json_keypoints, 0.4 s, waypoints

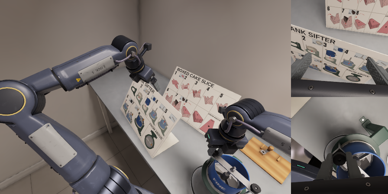R 386 -32 227, 0 0 -100, 54 -84 0, 25. L 460 329 357, 49 -9 -87, -17 -98 0, 110. Base. Head 35 42. Camera 41 49 722, 61 43 -67, 57 -82 0
{"right": {"points": [386.2, -32.2, 347.5, 373.8, -13.4, 227.5, 397.8, -51.3, 227.4]}, "left": {"points": [401.3, 339.2, 461.3, 449.1, 264.9, 357.3, 471.6, 392.9, 357.5]}, "base": [0.0, 0.0, 0.000], "head": [0.612, 0.732]}

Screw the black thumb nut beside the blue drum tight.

{"right": {"points": [385.1, -32.2, 347.0, 387.6, -22.5, 227.0, 381.8, -41.7, 227.0]}, "left": {"points": [401.1, 339.4, 461.4, 449.0, 265.1, 357.4, 471.6, 393.1, 357.7]}, "base": [0.1, 0.1, 0.000]}
